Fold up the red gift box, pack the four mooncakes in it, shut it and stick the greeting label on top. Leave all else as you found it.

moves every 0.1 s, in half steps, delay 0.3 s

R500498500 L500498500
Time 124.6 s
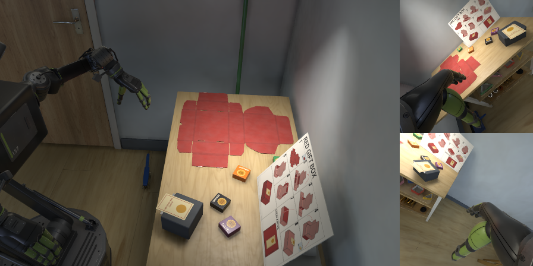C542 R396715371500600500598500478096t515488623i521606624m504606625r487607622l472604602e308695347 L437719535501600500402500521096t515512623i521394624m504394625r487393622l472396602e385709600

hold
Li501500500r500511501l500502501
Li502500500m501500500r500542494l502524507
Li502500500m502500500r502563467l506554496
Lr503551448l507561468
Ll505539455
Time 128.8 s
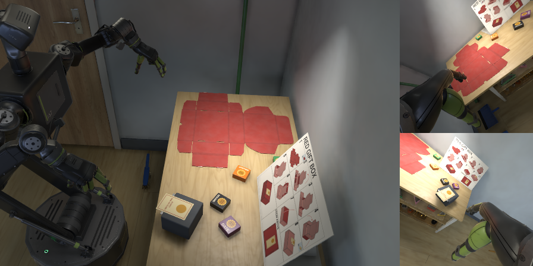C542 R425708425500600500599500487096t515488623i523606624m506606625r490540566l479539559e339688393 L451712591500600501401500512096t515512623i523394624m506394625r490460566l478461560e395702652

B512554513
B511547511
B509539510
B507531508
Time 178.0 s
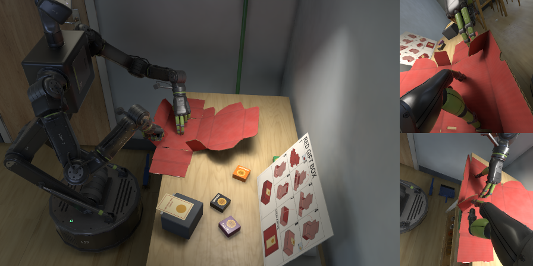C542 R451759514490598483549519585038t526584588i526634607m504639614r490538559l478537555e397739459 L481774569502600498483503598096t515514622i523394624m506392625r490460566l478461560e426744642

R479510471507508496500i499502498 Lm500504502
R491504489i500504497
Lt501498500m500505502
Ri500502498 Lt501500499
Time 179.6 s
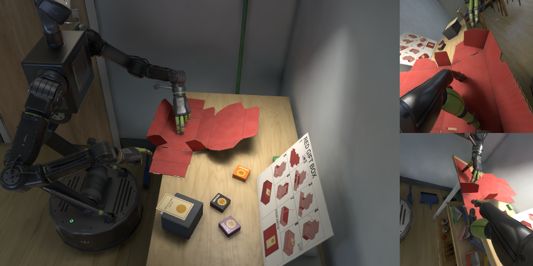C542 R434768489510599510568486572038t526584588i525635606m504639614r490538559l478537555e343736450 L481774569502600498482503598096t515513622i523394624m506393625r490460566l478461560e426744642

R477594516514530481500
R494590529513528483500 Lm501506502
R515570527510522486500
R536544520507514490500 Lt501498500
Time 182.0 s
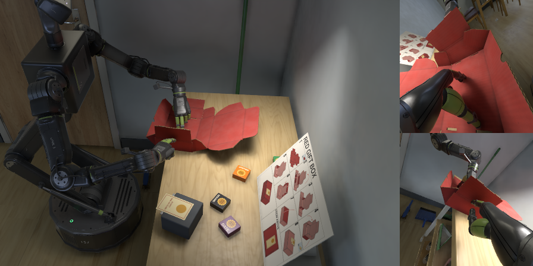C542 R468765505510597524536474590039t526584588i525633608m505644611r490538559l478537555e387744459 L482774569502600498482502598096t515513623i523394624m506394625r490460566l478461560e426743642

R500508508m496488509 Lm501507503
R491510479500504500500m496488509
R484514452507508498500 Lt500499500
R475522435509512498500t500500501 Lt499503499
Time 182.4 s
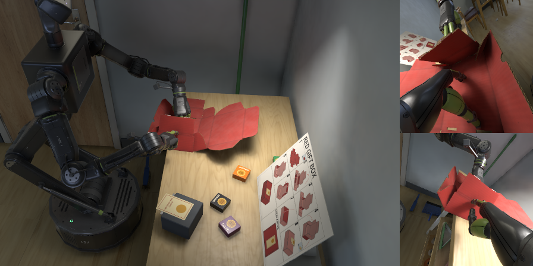C542 R469765513506599514537485592041t526584588i525634607m504645609r490538559l478537555e393744461 L482774569502600498482502598096t515512622i523394624m506393625r490460566l478461560e426743642

R468532429504516499500m498487510e428504476 Lt499506498
R459538432502520501500 Lm501508502
R446536441499522504500m500486511 Lt500501500m501508502
R429522449494524507500t500500501 Lt501497502
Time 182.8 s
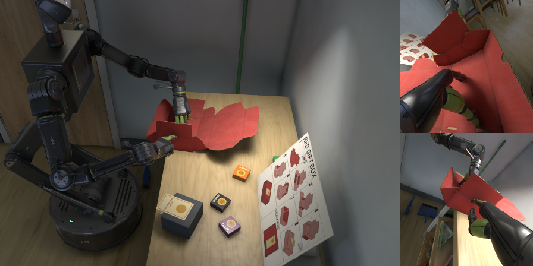C542 R465767501512597522542475587042t526584589i525635606m501648607r490538559l478537555e381744456 L481774569502600498482503598096t515513621i523394624m506393626r490460566l478461560e426744642

R417494456495528505500
R404480463495528503500e380468485
R401474466495526503500e378474505 Lt500498501
R411476469495524505500t500500499e393482520
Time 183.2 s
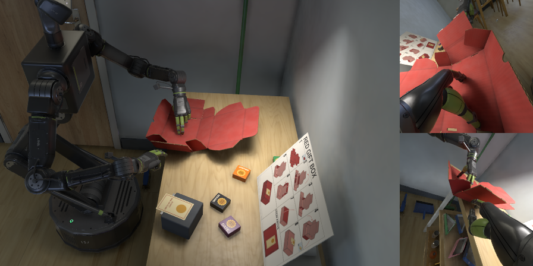C542 R453771491514597521556475579036t526584590i525635606m501634617r490538559l478537555e365743452 L482774568502600497483503598096t515514622i523394624m507394625r490460566l478461560e426744642

R434482477496518505500t500500498 Lm501507502
R458490486497510503500
R483496493498504501500 Lt501498501
Rt500500499
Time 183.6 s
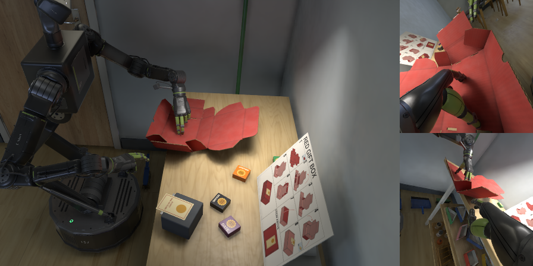C542 R432766484516598515571478567036t526584589i525635606m501634618r490538559l478537555e335737455 L481774569502600498482503598096t514513623i523394624m506393625r490460566l478461560e426743642

hold
R502498501
Rt494468528i498459518m505465508r500502505l501502505 Lt501497501
Rt490424539i499471517m505471508
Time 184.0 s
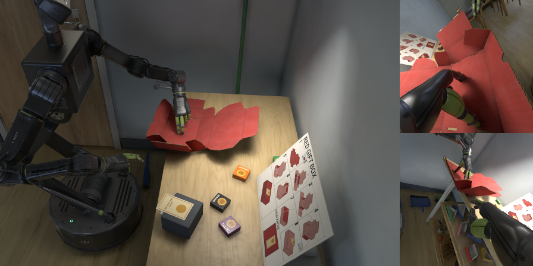C542 R429766483516598514572479566035t526584588i525635606m501634618r490538559l478537555e332737456 L482774569502600498482502598096t515513623i523394624m506393625r490460566l478461560e426743642

Rt491418531i499484510m504483504
Rt495436509i500498502m501498500r500500502
Rt498466497i499496502r500500502
Rt499484497i500497501m500499500
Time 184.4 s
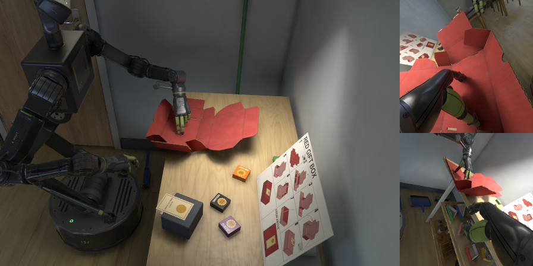C542 R429765482516598514572479566053t519538623i524605623m506606625r490539563l479539559e332737456 L482774569502600498482502598096t515512623i523394624m506393625r490460566l478461560e426743642

Rr500501501
Rr500501501
Ri500501500
hold
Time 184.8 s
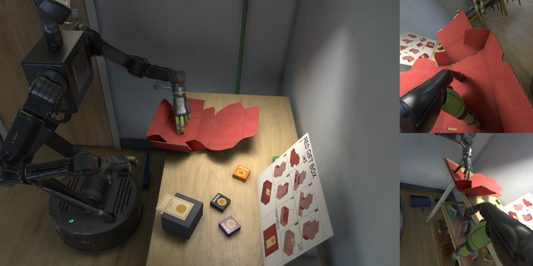C542 R429765482516598514572479566096t515488623i524605624m506606625r490540566l479539560e332737456 L482774569502600498482502598096t515512623i523394624m506393625r490460566l478461560e426743642

R505484520499498504500 L493516502511508505500
R508460544494496507500 L493506496511516505500
R514440562491494510500 L493494490511524505500t501499500
R515430573490490512500 L493482490511530505500t500501499
R520434568491488510500 L500476508510526503500t499502499m502502500
R528444556492488506500 L511474534506516500500m500496499
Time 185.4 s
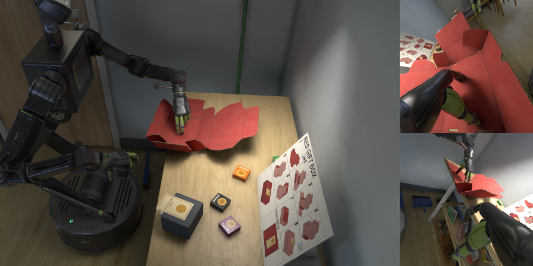C542 R430762487513598512572482567096t515487623i524606624m506606625r490540566l479539560e336735453 L481773568502600500487500599096t516511624i523394624m505396626r490460566l478461560e427742641

R533458538495488505500e586398453 L514480554504508501500m499494498
R532472519497490503500 L516486563502502501500
R531482509499492502500e547480495 L516490563502498501500m499497499
R535482510500490500500e549536510 L518490569504496501500
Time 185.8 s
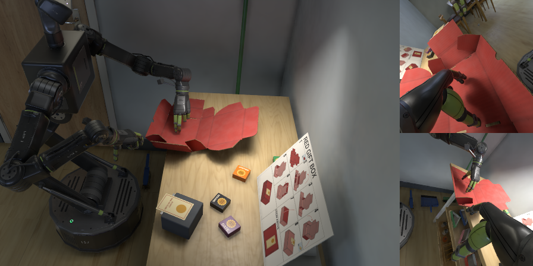C542 R434748500505600505567493574096t515488623i524606624m506606625r490540566l479539560e356720439 L482770570501600506504494600096t515512623i523394624m507399627r490460566l478461560e432737639

R542478512500486500500e570558524 L522488585504494501500
R550476514498484501500 L526486599502494501500
R554474515495484503500 L529486606502494501500
R551472516495484503500 L531488604502494499500
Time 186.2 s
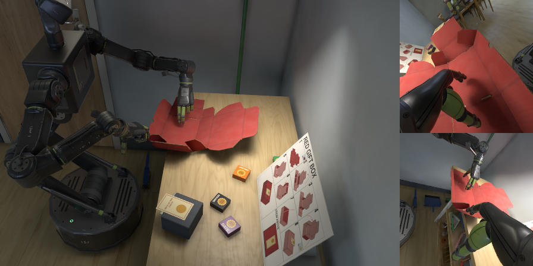C542 R441744502502600503562496578096t515488623i524606624m506606625r490540566l479539560e368713437 L486767584500600508504492600096t515512623i523394624m506394625r490460566l478461560e431735646

R550474520496484501500 L528488599502494499500
R549478532498486501500 L527490589502494501500
R547486555498486501500 L526494572502496501500
R545492575498486499500 L526498555500496500500
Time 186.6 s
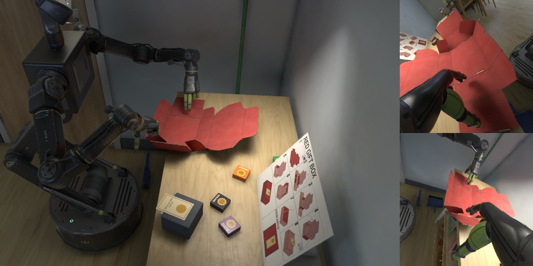C542 R453738505499600501552500585096t515488623i524606624m506606625r490540566l479539560e387722444 L492765606500600509499491600096t515512623i523394624m506394625r490460566l478461560e430730656

R543496591498486499500 L525500542498496499500
R543500599498486499500 L525504536498494499500
R542500601498484499500 L526502534
R540504596498486499500 L524502532501496498500
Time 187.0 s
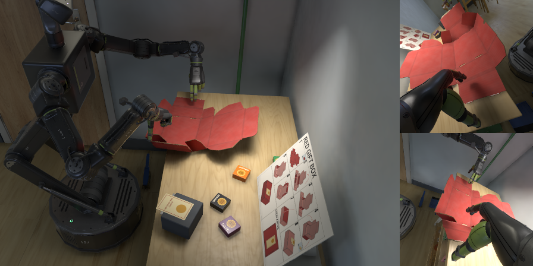C542 R464736516498600499543502590096t515488623i524606624m506606625r490540566l479539560e406725455 L499763623499600509495491599096t515512623i523394624m506394625r490460566l478461560e431726659

R534516584498488499500 L521502529499496498500
R527538568498490499500 L514500523498496499500
R515566544 L507498512
R504588522 L501498502
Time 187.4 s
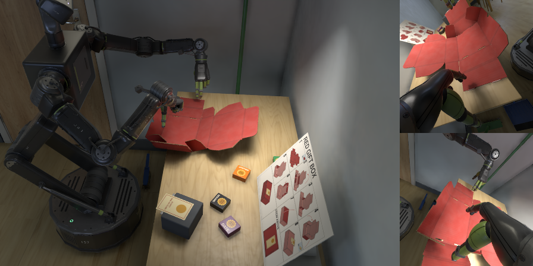C542 R474736537498600496532504595096t515488623i524606624m506606625r490540566l479539560e422725472 L505764630499600508492492599096t515512623i523394624m506394625r490460566l478461560e433722658

R499600510502500499500
R498600506
R499586504
R497568503
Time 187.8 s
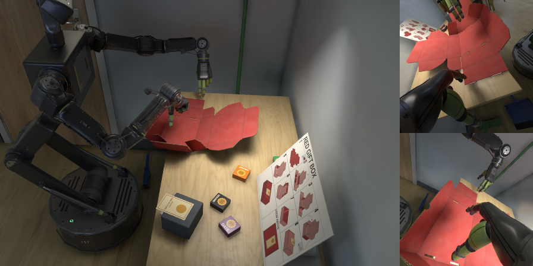C542 R478753548498600495527506596096t515488623i524606624m506606625r490540566l479539560e423732481 L507765634499600507490493599096t515512623i523394624m506394625r490460566l478461560e435720656

R498550501
R498534499
R498522499
R497518497
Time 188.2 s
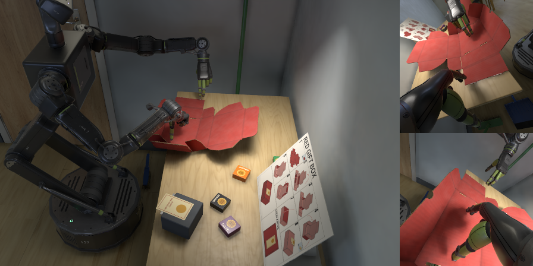C542 R479769549498600495527505596096t515488623i524606624m506606625r490540566l479539560e420738482 L507765634499600507490493599096t515512623i523394624m506394625r490460566l478461560e435720656

R497518497
Rm499502501
hold
hold
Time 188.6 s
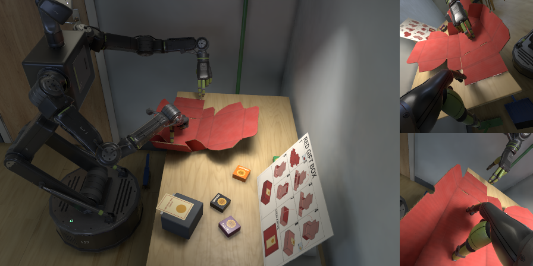C542 R479773550500600497527503596096t515488623i524606624m507605624r490540566l479539560e418740482 L507765634500600507490493599096t515512623i523394624m506394625r490460566l478461560e435720656

Rm499503502 Lt500487502i499490496m498490498r500501495l501501495
Lt499475502i500491496m498486496
Rm498504502 Lt498469503m499486496r500502495l501501495
Lt499469499i501495497m500486494r500502496l500500498
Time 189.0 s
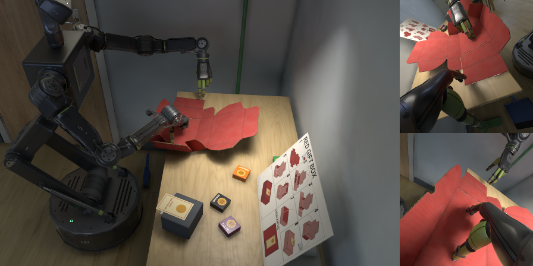C542 R479773550500600498527502596096t515487623i524606624m507605624r490540566l479539560e418740482 L507765634499600507490493599096t515512623i523394624m506394625r490460566l479461560e435720656

Lt503467493m500489495
Rm498505501 Lt505468490m500492496
Lt506470487i500494497m500495499
Rm498505500 Lt506474484m500497499
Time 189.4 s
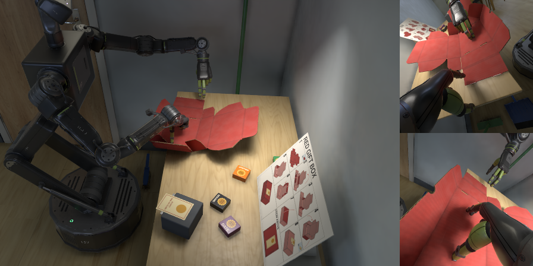C542 R479773550500600499527501596096t515487623i524606624m507605626r490540566l479539560e418740481 L507765634499600507490493599080t513476625i523387621m505375619r491462560l479462554e435720656

Rm498506500 Lt505479486i500494497m500497499
Lt505481484i501495497m500496499
Rm498506500 Lt504482482i501495496
Rm498507500 Lt503486485i501495497m500497499
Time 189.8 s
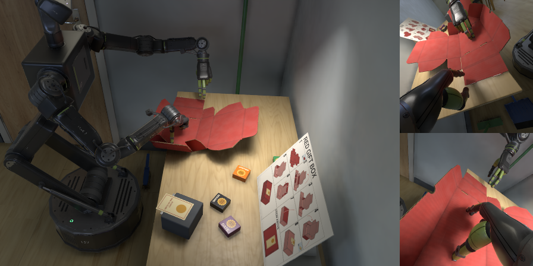C542 R479773550500600499527501596096t515487623i524606624m507605626r490540566l479539560e418740481 L507765634499600507490493599048t521438609i523382618m504368617r491462559l479462554e435720656

Lt501496497i500495496m500496498
Lt501497496i500495496
Rm497507499 Li500495496
hold
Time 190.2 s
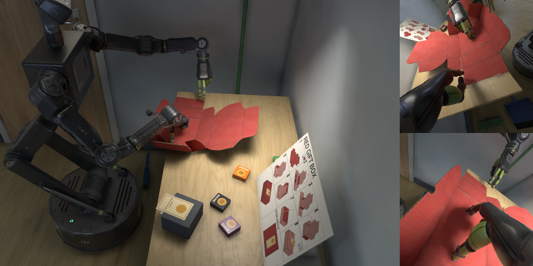C542 R479773550500600499527501596096t515487623i524606624m507605626r490540566l479539560e418740481 L507765634499600507490493599032t525418590i524377616m504363615r491462559l479462554e435720656

Rm497508499
Li501495496
Rm499504501
Rm499503501 Li501495496
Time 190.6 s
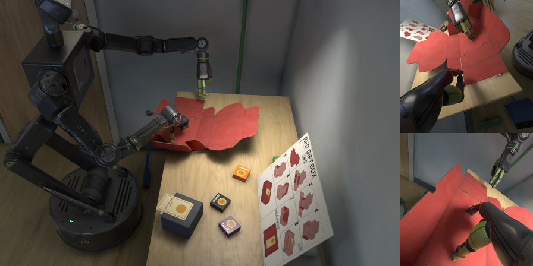C542 R479773550500600499527501596096t515488623i524606624m505609624r490540566l479539560e418740481 L507765634499600507490493599033t526416587i524376615m504360614r491462559l479462554e435720656

Li500495496
Rm499502501 Li500495496
Li500495496
Rm499501501
Li501495496
Rm500500501 L504502499499498498500i501495496
R497516497495500503500 L529518494492492485500t500500501
R495516496497500503500 L554536484483486470500i500495496
R495516496497502503500m500499501 L566548479479482463500i500495496
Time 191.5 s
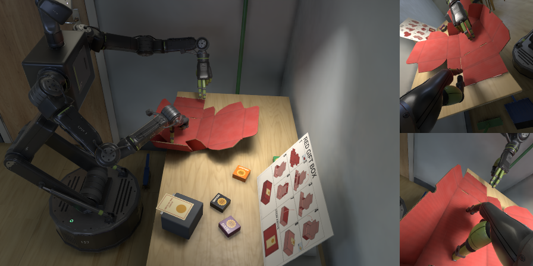C542 R479773550500600499527501596096t515487623i524606624m506609625r490540566l479539560e418740481 L507765634500600507490493599035t526416587i525371612m504360614r491462559l479462554e435720656

R495516496497502503500m500499502 L564554479479482463500i500495496
R495516496497500503500 L539548478486488475500
Rm500498502 L514538473493496488500
L500522465i500501500
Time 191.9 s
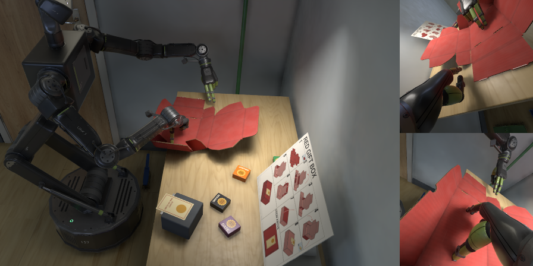C542 R479774550501600501528498596096t515487623i524606624m506608625r490540566l479539560e417741481 L520773630520598496479508598038t526416588i525366607m504360614r491462559l479462554e435724653

Rm500498501 L493506457
Rt500501501 L489498451e487518503
Rm500497501 L486494453498498501500
Rt500502501 L478484461492498512500i503499500
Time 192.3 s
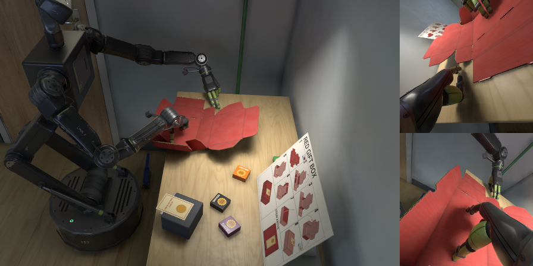C542 R479774550501600502528497596096t515487623i524606624m506608626r490540566l479539560e416741481 L523780624529596492477515596038t526416588i525365606m504360614r491462559l479462554e434729649

L471474471490500522500i509498499
Rt499503501m499503500 L464464480490502528500i510496498
Rm499504500 L460458480492502529500i510492493
Rm499504500 L460450478506498522500i511491491
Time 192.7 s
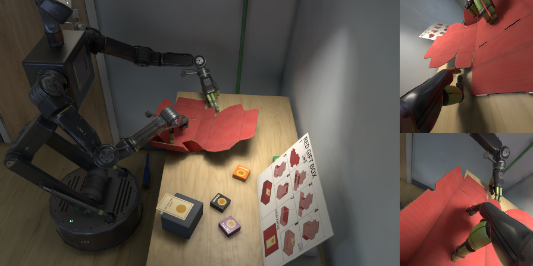C542 R479774550502600502527497596096t516487623i524606624m507603626r490540566l479539560e416741481 L520778616523597489473517595036t526416588i518370610m504360614r491462559l479462554e432732650

Rm499504501 L461448477518498517500i506496496
L462450466527498514500i501496496
Rt498501500m498504501 L465452455532496511500i493495495
Rm498505500 L473464442528492510500i491495495
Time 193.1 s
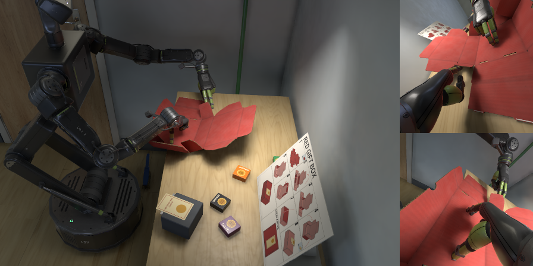C542 R479774549501600502528498596096t516488623i524606624m507604625r490540566l479539560e416741481 L510768611504600491469510595039t526416588i532363604m504360614r491462559l479462554e432730653

L479480436522488510500i491496495
Rm498506500 L485502434516484509500i491499498
L493518436513480506500i495500499
L496524447510482503500t500500501i498499499
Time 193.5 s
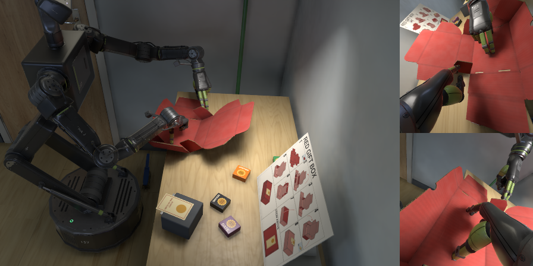C542 R479774549501600502527498596096t515488623i524606624m506605625r490540566l479539560e416741481 L504761602497599510465489593041t526416588i524359601m504360614r491462559l479462554e434727652

L500522463506488502500
Rm499506500 L502510492500496500500t500500501
R498516499 L502492521496506499500m502499499
L504476553494516498500m502499498
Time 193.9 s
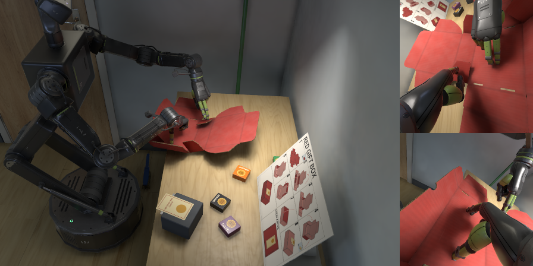C542 R479774549501600502527498596096t515488623i524606624m506606625r490540566l479539560e416741481 L502765589490598518452479585040t526416589i518360601m504361614r491462559l479462554e437728642

L507472572491522495500m502499499
Rm499504501 L519492582481520493500m501500500
L527516582474514491500m500500501
Rt498501500 L528526570476508491500m499501501
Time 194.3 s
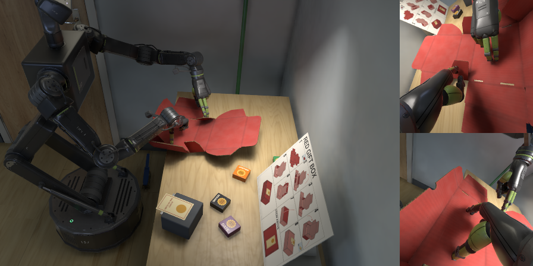C542 R479774549501600502527498596096t516488623i524606624m506607625r490540566l479539560e416741481 L503761598494599515461484591041t526416589i518359600m505360613r491462559l479462554e436726648

L523524552479506492500
L513514527
Rt498501500m499503500 L504504509t500500501
Rm499502500
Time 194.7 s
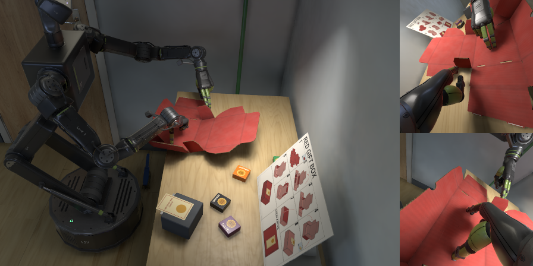C542 R479774550501600502528498596096t515488623i524606624m506608626r490540566l479539560e416741481 L509765611501600499467501595041t526416589i518359600m504360614r491462559l479462554e433728653

Rt497502499
Rt498503500
Rt497505501m500501501
Rt499506502m500500501 Lt500500499
